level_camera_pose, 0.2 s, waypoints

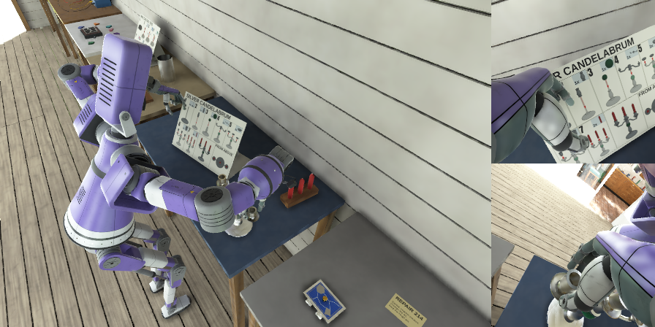R 17 831 614, 0 100 0, -89 0 -45, 43, tips 14 18 125, 24 75 125, 6 75 125, -10 40 66. L -334 782 1182, 22 94 -26, -77 1 -64, 37, tips 15 -11 124, 15 -82 125, 6 -44 74, -10 -40 66. Base. Camera 1035, -1 70 72, 100 1 0
R504708404500600500411500455043t500500500i500500500m500500500r500500500 L417696546522594474423501436037t500500500i500500500m500500500r500500500 B500500500

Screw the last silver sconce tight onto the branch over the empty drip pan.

R504708404500600500410500456010t501510499i500494500m500493499 L416696546522594475423501436037r500499499
